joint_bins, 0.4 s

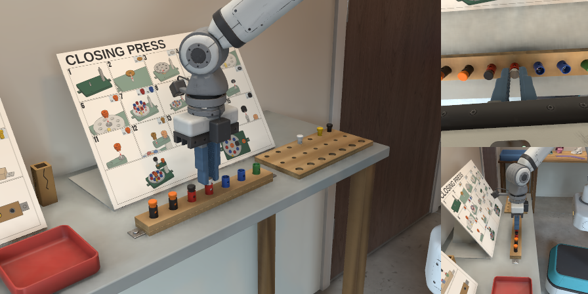R joints -50 36 92 0 52 35, 436 444 49, 1 1 -100, 26 -97 -1, 14. Torso joints 399. Camera -276 777 424, 83 -42 -38, -46 -89 -3

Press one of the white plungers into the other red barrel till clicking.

128 129 129 128 126 128 0 128
